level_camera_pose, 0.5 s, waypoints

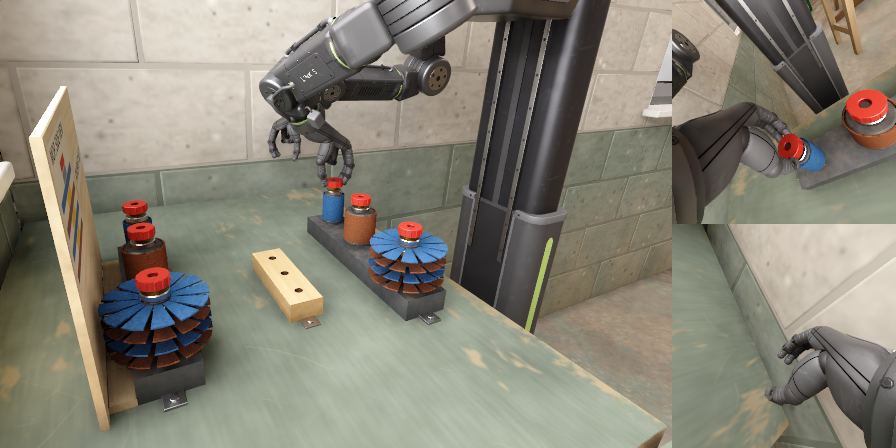R -114 246 1003, -2 100 2, -87 -3 49, 41, tips 12 12 104, 20 66 105, 5 66 105, -8 34 56, -18 33 50. L 4 236 777, 0 100 0, -79 0 -61, 26, tips 11 -20 104, 19 -60 105, 5 -58 105, -8 -34 48, -18 -34 44. Base. Camera 358, 1 39 92, 100 -4 0
R472562501498600502413497549041t500500500i500500500m500500500r500500500l500500500 L501559444500600500421500439026t500500500i500500500m500500500r500500500l500500500 B500500500

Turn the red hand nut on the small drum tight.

Rl500499500 L502559444500600500401500484011t503483495i499511497m500509497r499499499l500499499
